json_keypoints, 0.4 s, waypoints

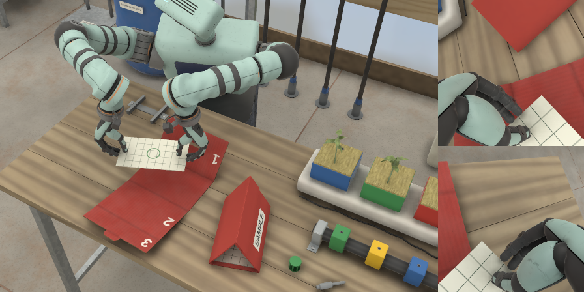R 617 -137 102, -5 46 -89, 9 -88 -46, 13, tips 13 26 104, 18 53 105, 3 52 105. L 604 34 102, 4 -49 -87, 9 -86 49, 14, tips 13 -26 104, 18 -52 105, 3 -53 105. Base. Camera 1457 278 1027, -69 -12 -71, -17 98 0
{"right": {"points": [622.8, -191.9, 208.3, 615.8, -122.3, 109.4, 618.7, -151.8, 94.0], "thumb": [12.9, 26.2, 104.2], "index": [17.8, 52.7, 105.0], "middle": [3.3, 51.6, 104.5]}, "left": {"points": [598.7, 93.6, 205.9, 605.1, 19.6, 110.1, 602.2, 49.2, 93.2], "thumb": [12.9, -25.9, 104.5], "index": [17.8, -52.4, 105.3], "middle": [3.5, -52.9, 105.2]}, "base": [0.0, 0.0, 0.000]}

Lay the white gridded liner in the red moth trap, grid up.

{"right": {"points": [595.1, -166.7, 184.4, 605.6, -102.5, 83.1, 602.6, -120.0, 73.7], "thumb": [12.7, 25.9, 105.0], "index": [17.8, 52.3, 105.0], "middle": [4.2, 36.2, 97.0]}, "left": {"points": [645.0, 116.2, 182.3, 633.3, 48.2, 83.6, 636.1, 65.3, 73.5], "thumb": [12.7, -26.6, 104.5], "index": [17.8, -52.4, 105.4], "middle": [4.0, -37.0, 97.8]}, "base": [0.0, 0.1, 0.000]}
